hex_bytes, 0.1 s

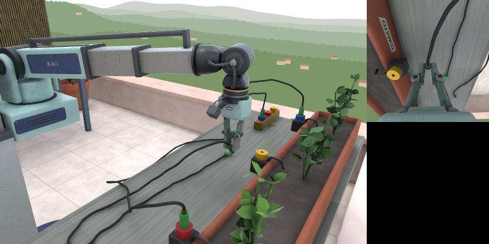R 134 347 670, 1 100 1, -77 1 64, 14. Base. Camera 477, 0 39 92, 100 -1 0

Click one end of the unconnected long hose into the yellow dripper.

7F87CB7BC8128A374BFF6800800800
